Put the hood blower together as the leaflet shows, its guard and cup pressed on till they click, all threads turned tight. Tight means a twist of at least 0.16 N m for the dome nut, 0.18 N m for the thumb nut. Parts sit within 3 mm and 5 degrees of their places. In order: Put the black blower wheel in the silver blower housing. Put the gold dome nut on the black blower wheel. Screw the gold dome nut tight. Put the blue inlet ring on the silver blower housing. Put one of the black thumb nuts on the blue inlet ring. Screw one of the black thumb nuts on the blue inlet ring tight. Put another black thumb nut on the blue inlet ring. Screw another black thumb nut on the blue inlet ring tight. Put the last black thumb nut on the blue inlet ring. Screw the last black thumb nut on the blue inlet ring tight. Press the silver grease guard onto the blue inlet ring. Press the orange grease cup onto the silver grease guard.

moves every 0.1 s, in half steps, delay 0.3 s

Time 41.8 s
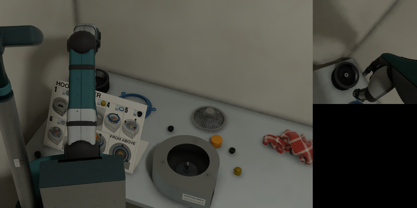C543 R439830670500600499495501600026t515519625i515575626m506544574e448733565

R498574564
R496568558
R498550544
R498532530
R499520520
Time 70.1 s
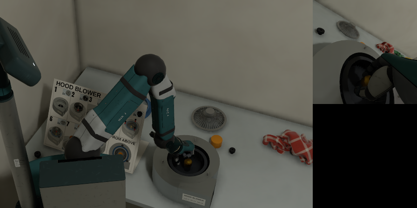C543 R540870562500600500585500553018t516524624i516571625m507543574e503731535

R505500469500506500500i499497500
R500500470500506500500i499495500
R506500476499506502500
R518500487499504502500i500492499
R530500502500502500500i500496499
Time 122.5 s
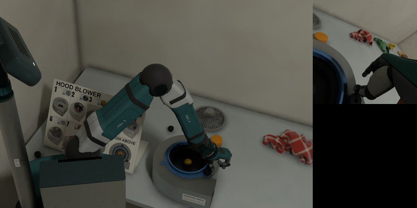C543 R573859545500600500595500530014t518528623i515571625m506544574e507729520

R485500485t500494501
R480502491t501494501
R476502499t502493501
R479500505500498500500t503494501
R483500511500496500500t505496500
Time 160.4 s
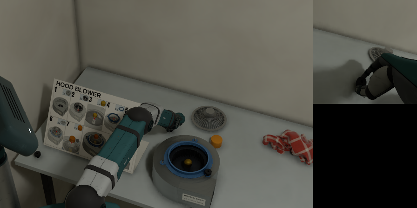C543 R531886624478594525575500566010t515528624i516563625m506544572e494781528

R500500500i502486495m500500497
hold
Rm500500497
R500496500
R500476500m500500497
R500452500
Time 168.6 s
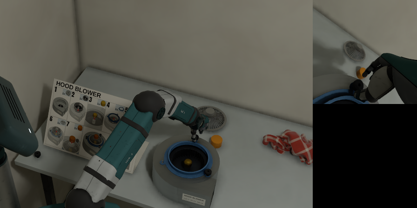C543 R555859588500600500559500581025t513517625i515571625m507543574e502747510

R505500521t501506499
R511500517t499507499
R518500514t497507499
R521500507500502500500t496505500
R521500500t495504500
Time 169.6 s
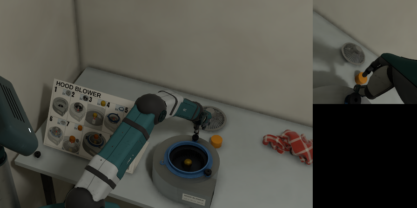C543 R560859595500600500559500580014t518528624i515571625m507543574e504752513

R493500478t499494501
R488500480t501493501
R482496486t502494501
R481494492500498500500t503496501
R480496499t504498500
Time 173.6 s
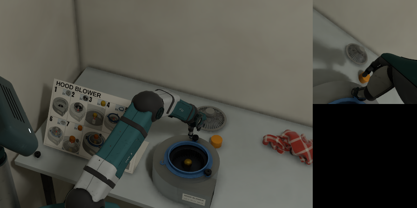C543 R554859593500600500558500582022t520520625i515571625m507543574e502749513

R522502498t493503499
R521502491500504500500t492500500
R517500484t493498500
R510500481500502500500t494495501
R502502479500502500500t496494501
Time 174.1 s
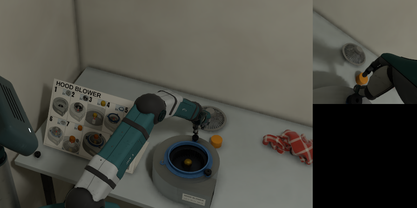C543 R558859595500600500559500581015t519527624i515571625m507543574e503752513

R497500480t498494501
R492500480t500494501
R487500482t502493501
R482496486t503493501
R480494494500498500500t504496500
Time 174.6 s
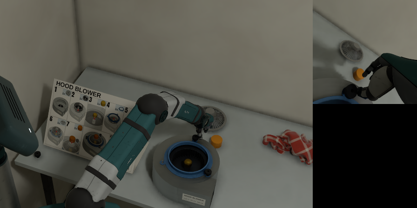C543 R560859590500600500561500579016t511526624i515571625m507543574e505750511

R479496500t505498500
R480500508500496500500t506499500
R483504516t506501500
R487506520500498500500t506503500
R493504521500498500500t505505500
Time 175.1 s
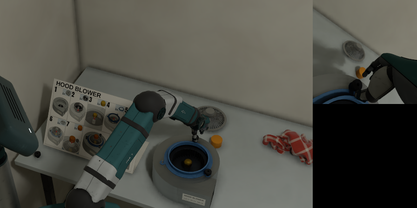C543 R556859588500600500560500580024t511518624i515571625m507543574e503747510

R501502523500498500500t504507500
R508500523t502508500
R513500518t500508499
R519498512t498508499
R521498507500502500500t497507499
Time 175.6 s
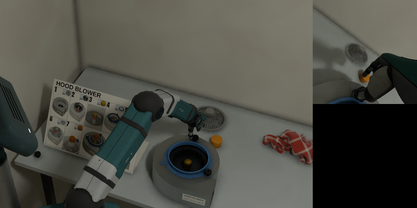C543 R553860593500600500557500582025t519517625i515571625m507543574e502749513

R525500500500504500500t495505499
R523502490t494502500
R519500485500504500500t493499500
R512500481t494496501
R504500480501502498500t495494501
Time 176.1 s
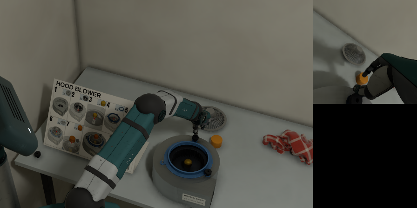C543 R559859595500600500559500581014t520528624i515571625m507543574e503752513

R497500480t498494501
R492502480t499493501
R487500482t501492501
R481496488t502492501
R479494493499498502500t503493500
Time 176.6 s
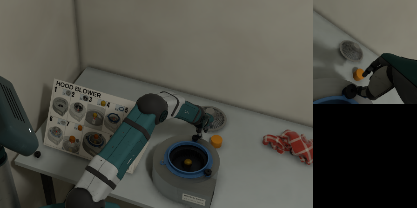C543 R560859590501600500561499579014t512528624i515571625m507543574e504750511

R478496500t505494500
R480500508500496500500t507496500
R483504516
R488506519500498500500t505502500
R495504522500498500500t504504500
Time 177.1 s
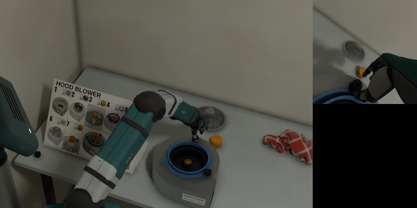C543 R555859588500600500560500580024t512518624i515571625m507543574e503747510

R500500521500498500500t502506500
R508498520t501507500
R513500518t499507500
R518500514t498508500
R521500507500502500500t496509499
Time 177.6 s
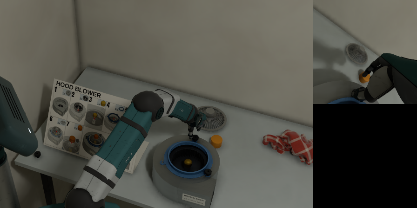C543 R554860593500600500557500582025t519517625i515571625m507543574e502749513

R524502497500504500500t494506499
R523500490t492504499
R517500484500504500500t493500500
R509500482t495497500
R503500481501502498500t497496501
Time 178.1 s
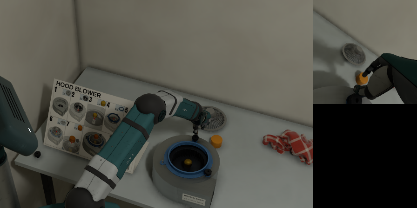C543 R559859595500600500559500581014t518528624i515571625m507543574e503752513

R500500479t499495501
R492502480t500493501
R487500482t501494500
R481496488t503493501
R479492493499498502500t504494501
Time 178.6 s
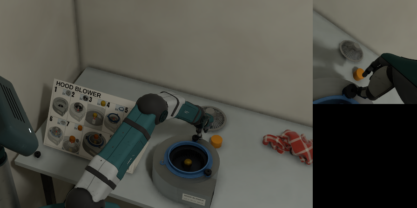C543 R560859590500600500561500579016t512526624i515571625m507543574e505750511

R477494497t505497501
R478498500500498500500t507498500
Rt505500500
Rt504501500
Rt501502500
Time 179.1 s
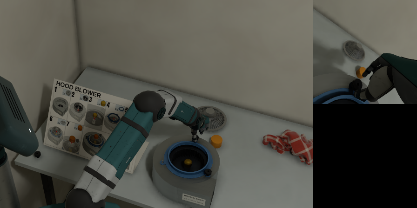C543 R555858587500600500560500580022t513520625i515571625m507543574e502746510

Rt499503500
R497500501497494496500i500499500
R496500503491482491500t499507498i501495499m500500499
R495500502485470485500t500511497i501490498m500500497
R493502501482458479500t500512497i501491498
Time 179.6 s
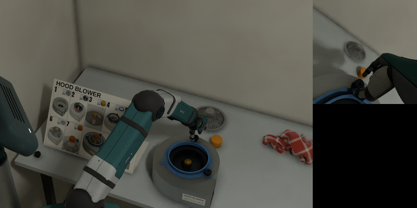C543 R554859588500600500559500581022t517520625i515571625m507543574e502746510

R493500501481452472500t499510498m500500497
R494500499482450470500t498498501i499508502m499500502
R494502499486452470500t497496501i499510502
R492502498490460472500i499509502m500500502
R493502496493470478500t499498501i500497501m500500502
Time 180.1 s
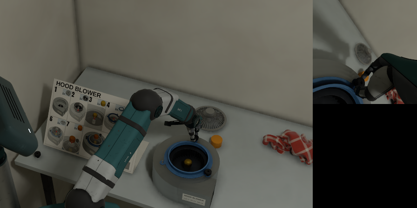C543 R553859587518598489532504595012t517526623i516562623m507543571e500746511

R496502498498486487500i500495500
Ri500493499
R500500500500500500500i500493500
Ri500495500
Ri500495500
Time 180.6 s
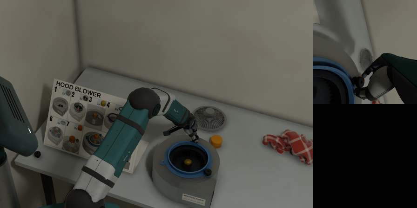C543 R553859587543590491502509600017t515523625i516567626m506543574e499744511

Rt500506499i500496498
Rt501513497i501490496m500500497
Rt502520495i503483494
Rt502518495i503482494m500500497
R498500499t501511497i502488496m500500497
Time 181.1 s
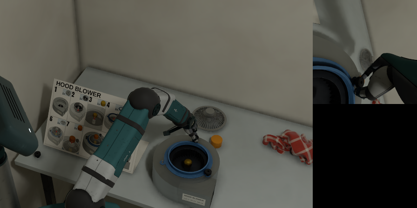C543 R553859587543590491502509600012t515525624i515563625m506543574e499744511

Rm500500497
R500500500500506504500t500506498i501492497m500500497
R502500501501518516500t501509498i502490497m500500497
R504498500502532526500t501511497i502488496m500500497
R507498499504542531500t502513497i502486496m500500497
R507498499506550535500t503515496i502483495m500500497
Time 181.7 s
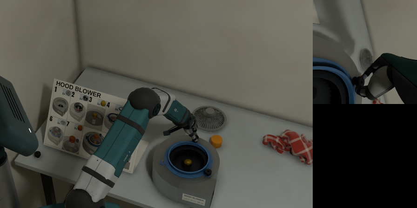C543 R553859587541591491504509600010t515528624i515562625m506544569e499745511

R508498497511558535500t504513497i502486496m500500497
R509498496515564535500t505515496i503484494m500501498
R507500495521566534500t505517495i503482493m500501498
R506500492525566529500t506518495i503481493
R503500490529566527500i503482493
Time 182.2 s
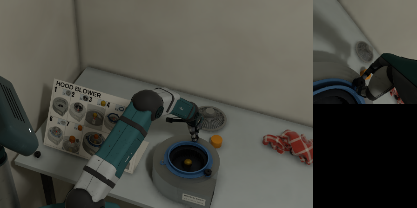C543 R553859587507599486542510590009t512528624i515562625m506544564e501747511

R503502490533562524500
R501502489535556519500t509518495
R499502488535548516500
R498502490532540512500t511517495
R499502493528528508500
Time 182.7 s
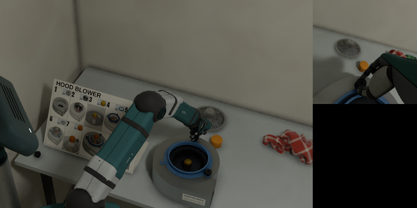C543 R554859586479596516585509552009t510529623i517561625m506545563e503746509

R500502496514514503500
Rt512517495
hold
Rt513516495
Rt508510498i500489496
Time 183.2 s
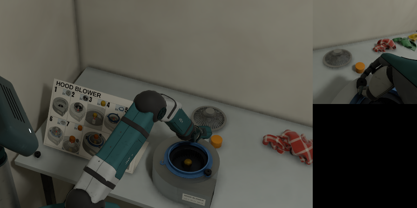C543 R553859586480586546596508526008t510530623i517562625m506545563e503744508

Rt501502500i500498500
Rt499498500i500502500
Rt500496500i501503500
Rt501494500i500506500m500500502
Rt504494501i499507500m500499506
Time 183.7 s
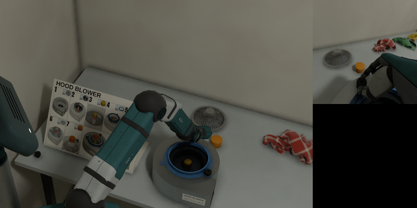C543 R553859586480586546596508526009t510529623i517563625m506545563e503744508

Rt504497501i498505500m500498507
Rt504499501m500499507
Ri499500500m500500506
hold
R500498500496496498500t501500500
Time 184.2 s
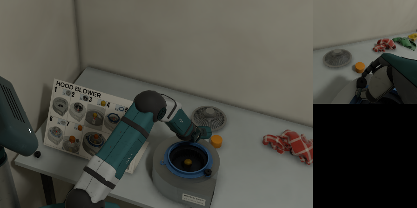C543 R553859586480586546596508526019t512523624i516571626m506543568e503744508

R501498503484484496500m500500501
R501498507472470492500m500500501
R498498508466460487500
R498498508465450484500
R498496508466444480500
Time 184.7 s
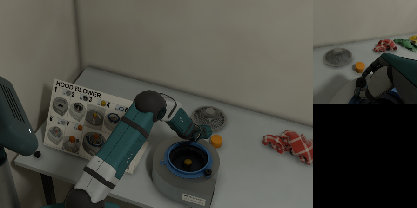C543 R554859586479589541595508531019t515523624i515571626m506543573e503744508

R498496508467438476500
R495498506471436473500
R493500505477434470500
R491502504481434467500
R490502502484438467500
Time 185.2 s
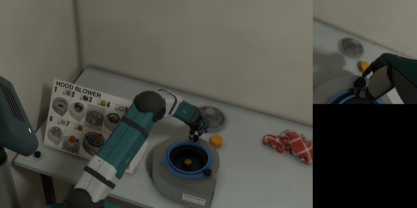C543 R554859586486599501571510569019t515523624i515571626m506543574e503747510

R491502500489444465500
R491502500494450465500
R491502500496460469500
R494500499499470477500i500495500
R498500499500486487500
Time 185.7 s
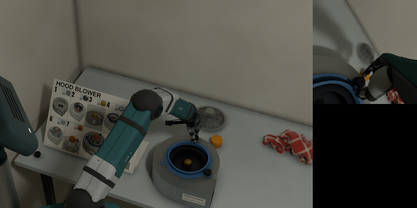C543 R553859586523596485523509597019t515523624i515571626m506543574e500746511

Ri500494500
Ri500494500
Ri500494500
Ri500496500
Rt500505499i500495498
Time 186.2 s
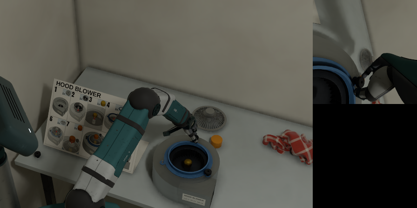C543 R553859586543590491502508600017t515522624i516566626m506543574e499744511

Rt501509498i501492497m500500498
Rt501511499i501490497m500500497
Rt501508499i502489497m500500497
Rt501508499i502489497m500500497
Rt501509498i502488496m500500497
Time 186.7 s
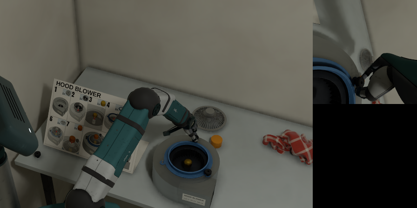C543 R553859587543590491502508600011t515527623i515562625m506543573e499744511

Ri502486496m500500497
Rt501511497i502486495m500500497
R501500498500504504500i503485495
R503500499501518516500t501512497i503484495m500501498
R504498500501532528500t501513496i503483494
R506498501503542533500t501514496i502482493m500500498
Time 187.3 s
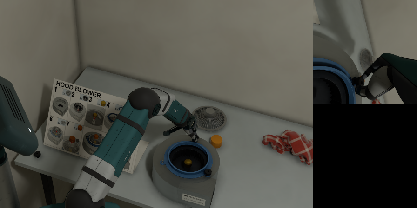C543 R553859587542590491503508600010t515528624i515562625m507544568e499744511

R507498499506550535500t503515496i503481493
R508498497511558535500t505517495i503481493m500500498
R510498494515564535500
R508500493521568534500t508519494i501480492
R507500490525568529500t510520494i501479491m500500499
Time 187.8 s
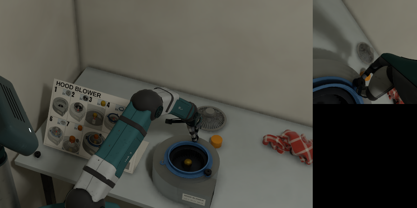C543 R553859587512598485536510593009t511528624i517561625m507544565e501747512

R507500488529566527500t513520494
R506502485533564524500
R504502484534558520500t516521494m500501499
R503502486535550516500
R501504485534542513500
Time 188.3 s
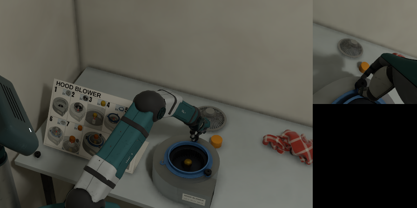C543 R553859587481597512581509558009t507528623i516560625m507544564e503746510

R500504487527530510500
R501504489513516505500t518520494i504479492
hold
Rt509518494
R504500493
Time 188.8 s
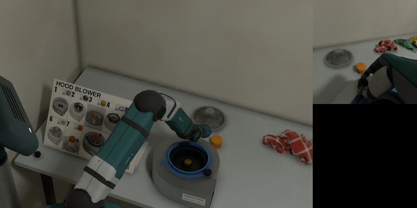C543 R553859587480587546596508528008t513530623i515562625m507545563e503744508

Rt503511497i500486495
Rt500502499i499498499
Rt500499500i500502500
Rt500497500i500504500
R502498496496496500500t500494500i500507500m500499502
R502496501484484496500t499494500i498507499m500499505
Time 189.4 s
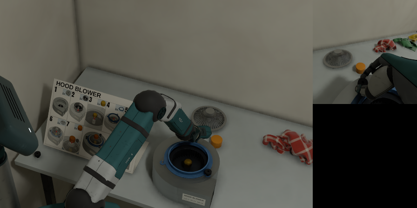C543 R553859586480586547596508527010t516529623i517562625m507545563e503744508

R502496505472472492500t499496501i498505500m500500506
R500498509465460489500t499499501i498502500m500500506
R500498509465452484500m499500506
R498498508467444481500m499499505
R496496507467438476500
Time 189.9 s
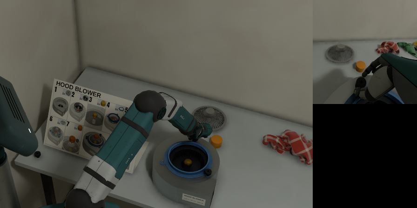C543 R554859586478593530591509540021t515522624i516571625m507545568e503744508

R494498508471434473500
R492500507476434469500
R491500504481434467500
R492502503485438465500m500500501
R491502500489444465500
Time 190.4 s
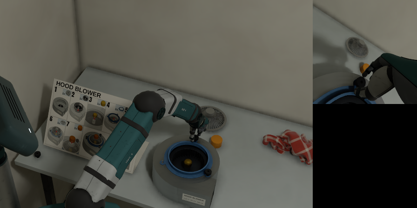C543 R553859586495599491558510581019t515523624i515571625m506543573e502747511

R492502498493452467500
R494502499496458469500
R494502499500470475500t500502500i500495500
R496500500500486487500t500501500
R500500500i500495500
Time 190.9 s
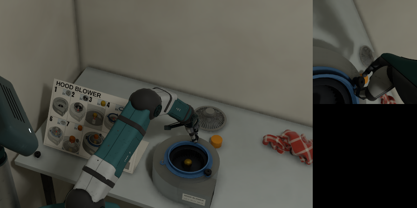C543 R553859586533593487512509599019t515523625i515571625m506543574e500746511

Ri500495500
Ri500495500
Ri500495500
Rt500504499i500497499
Rt501509498i501494498m500500498
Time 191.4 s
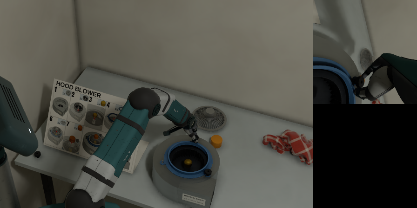C543 R553859586543590491502509600016t515523625i516565626m506543574e499744511

Ri501493498m500500497
Rt501508499i501491498
Rt501507499i501491498m500500497
Rt500508498i501490497m500500497
Rt501510498i502488497
Rt501511497i502487496m500500497
R500500500500506504500t501512497i502486495
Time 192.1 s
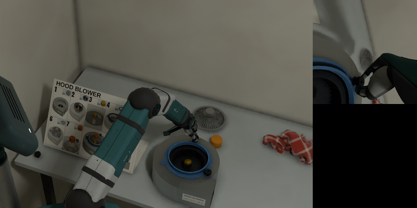C543 R553859587543590491502509600010t515528624i516563626m506544571e499744511

R503500499501518516500t502513497i502485495
R506498501502532526500t502514497i502484495m500500499
R507498499504542531500t503515496m500500498
R510498498506550535500t504517495i502483494
R511500497511558535500t506518495i503482494m500501498
R509500496516564533500t507519494i503481493
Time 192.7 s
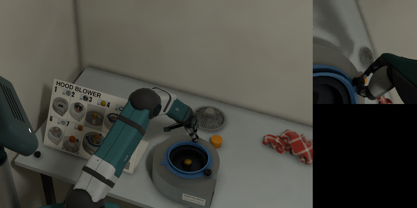C543 R553859587531594487515509599010t513528624i516562625m506544567e500745512

R505500494521568534500t509520494i503481493
R506500492524568531500t511521493i503480492m500500499
R506500489529564527500t513522493i504479492
R504502488534562522500
R504502488534556520500
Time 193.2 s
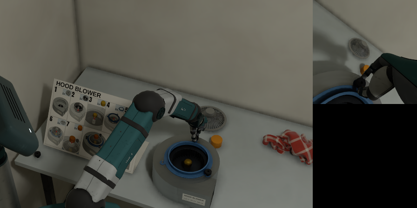C543 R553859587492599494562510578009t508528623i515561625m506545565e502747511

R502502488535548516500t515521493m500500499
R501504489534540513500
R503504490527530510500t518519494i501478490
R504502493514514503500
R505502496504504500500t520518495i500477490
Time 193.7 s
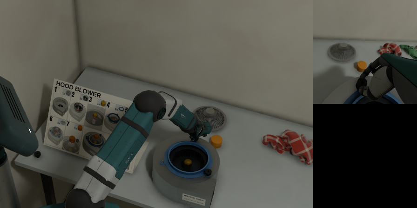C543 R553859586478592533592509538006t506532622i519562626m506545564e503744508

R504500497
hold
Rt512512498i501485495
Rt502503499i501497499
Rt500499500i501502500
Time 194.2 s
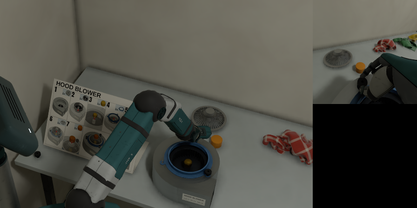C543 R553859586480586546596508527006t506532622i518563626m506545563e503744508

Rt501496500i501503500
Rt503492501i501507500m500500502
Rt507491502i499507500m500499505
Rt507494502i496505499m500498507
Rt506498501i496501499m500499507
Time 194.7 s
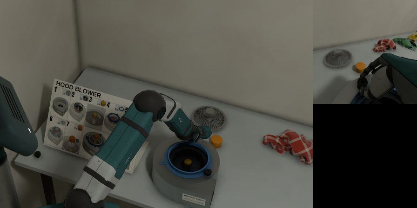C543 R553859586480586546596508527009t505531622i519565626m506545563e503744508

Rt504500501m500500506
hold
R501500503496496500500
R500498504484484496500
R500498504473470490500
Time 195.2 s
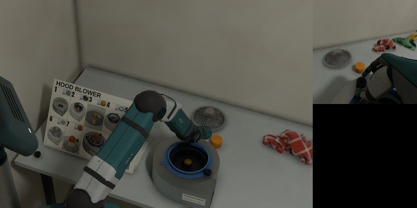C543 R553859586480586546596508526019t514523624i516571625m506543572e503744508

R501498507466460487500
R500498509465452486500
R497496510466444480500m500500501
R496496507467438476500
R495498506471436473500
